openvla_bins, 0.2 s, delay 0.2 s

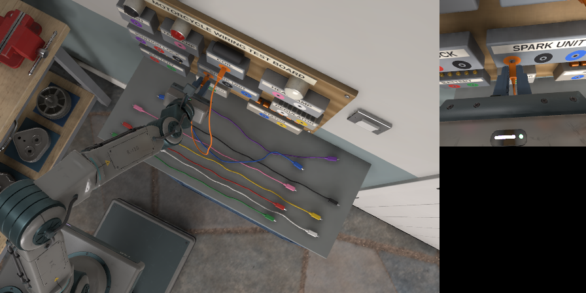R -45 -167 1138, 38 -62 69, 88 46 -7, 11. Base. Camera 1335, 0 -16 -99

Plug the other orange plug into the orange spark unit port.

131 121 129 130 129 128 0 128 128 128
